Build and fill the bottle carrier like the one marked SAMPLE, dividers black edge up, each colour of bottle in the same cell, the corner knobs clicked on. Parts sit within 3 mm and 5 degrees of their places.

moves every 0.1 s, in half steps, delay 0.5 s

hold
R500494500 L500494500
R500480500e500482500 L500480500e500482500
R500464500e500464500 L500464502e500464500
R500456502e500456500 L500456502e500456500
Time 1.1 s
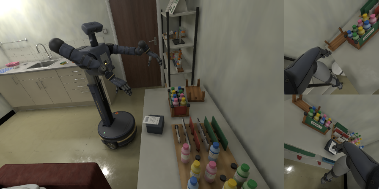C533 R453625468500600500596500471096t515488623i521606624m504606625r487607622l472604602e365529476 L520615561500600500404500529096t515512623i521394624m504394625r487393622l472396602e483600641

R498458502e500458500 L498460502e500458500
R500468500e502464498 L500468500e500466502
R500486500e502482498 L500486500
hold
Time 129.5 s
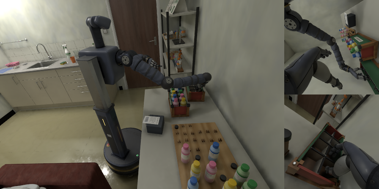C533 R611668512501600508517492598039t515520624i524574625m506574625r490541565l478539559e534615466 L530620557585528455542518589096t515512623i521394624m504394625r487393622l472396602e425593604

R481440417500536502500
R481448417500538502500
R479456415499538504500
R479460415499538504500
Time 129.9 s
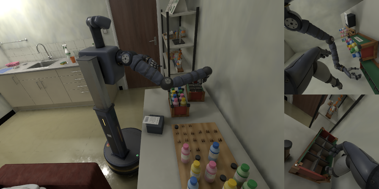C533 R610649505502600508528492596039t515520624i524574625m506574625r490540566l478539559e529611454 L530620557585528455542518589096t515512623i521394624m504394625r487393622l472396602e425593604

R481466415500538502500
R481468415500538502500
R479472417497538504500e463496471
R479474417497538504500
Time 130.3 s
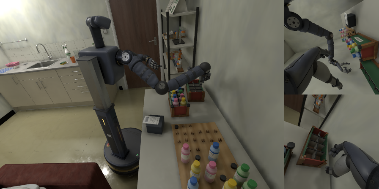C533 R606638489503600508551492586039t515520624i524574625m506574625r490540566l478539559e521613446 L530620556585528455542518589096t515512623i521394624m504394625r487393622l472396602e425593604

R481478417500538502500
R481482415500536502500
R481484415498536502500
R481488417498538502500
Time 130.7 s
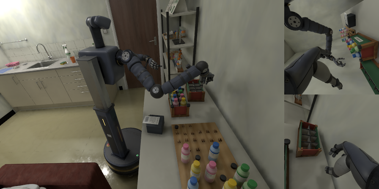C533 R602629470503600507574493567039t515520624i524574625m506574625r490540566l478539559e513614440 L530620556585528455542518589096t515512623i521394624m504394625r487393622l472396602e425593604

R479492417500538502500
R479494415500538502500
R481498415498538502500
R481502415498538502500
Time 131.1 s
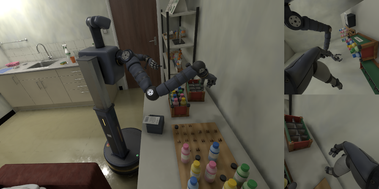C533 R597624448503600505591495540039t515520624i524574625m506574625r490540566l478539559e504613434 L530620556585528455542518589096t515512623i521394624m504394625r487393622l472396602e425593604

R481504417500538502500
R481508417500538502500
R481512415498538502500
R479516415497538504500
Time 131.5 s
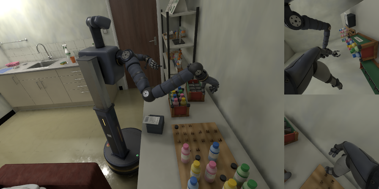C533 R593622432503600504599496516039t515520624i524574625m506574625r490540566l478539559e500613432 L530620556585528455542518589096t515512623i521394624m504394625r487393622l472396602e425593604

R479520417497538504500
R481522417498538502500
R481526415498538502500
R481528415500536502500
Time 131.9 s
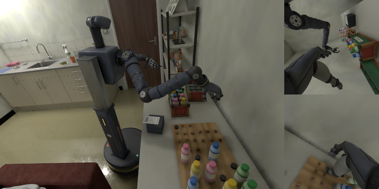C533 R589624411503600503599498483039t515520624i524574625m506574625r490540566l478539559e495612430 L530620556585528455542518589096t515512623i521394624m504394625r487393622l472396602e425593604

R481534417500536502500
R481538417498538502500
R481546417498538502500
R482552421498536502500
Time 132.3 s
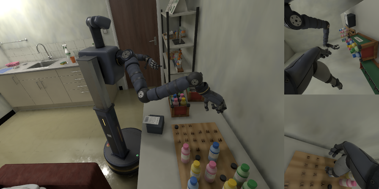C533 R585628394502600502591499458039t515520624i524574625m506574625r490540566l478539559e494611429 L530620556585528455542518589096t515512623i521394624m504394625r487393622l472396602e425593604

R487552439498528502500
R491546460498518500500
R495528481498510500500
hold
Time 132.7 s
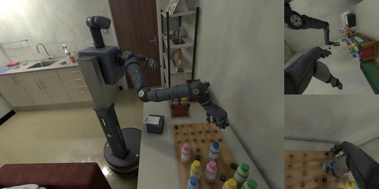C533 R580636373500600501573501432039t515520624i524574625m506574625r490540566l478539559e496609428 L530620556585528455542518589096t515512623i521394624m504394625r487393622l472396602e425593604

hold
R500500500
hold
hold
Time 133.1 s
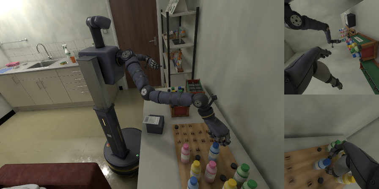C533 R578646362500600501560501420039t515520624i524574625m506574625r490540566l478539559e499607428 L530620556585528455542518589096t515512623i521394624m504394625r487393622l472396602e425593604

R500514502t500504500i500497500m500496500
R498528502t500505500i500496500m500495500
R498532502t500505500
R500526502t500504500i500496500m500495500
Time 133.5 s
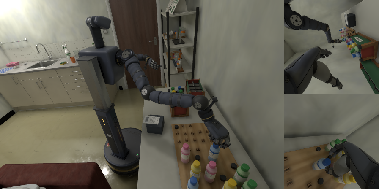C533 R577647361500600500559500419039t515520624i524574625m506574625r490540566l478539559e500607429 L530620557585528455542518589096t515512623i521394624m504394625r487393622l472396602e425593604

R500516500t500504500i500496500m500495500
Rt500504500m500495500
Rt500504500i500496500m500495500
Rt500499500i500496500m501500500
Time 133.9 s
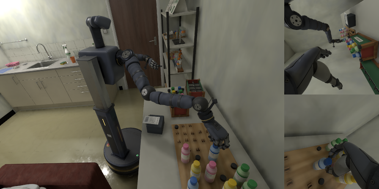C533 R577651361500600500559500419032t515523624i524571625m506570625r490540566l478539559e500609430 L530620556585528455542518589096t515512623i521394624m504394625r487393622l472396602e425593604

Rt500499500m500501500
Rt500501499i500501500m500499499
Rt501510498i499499500m499495499
Rt501515497i499496499m500492498r500500497l501500497
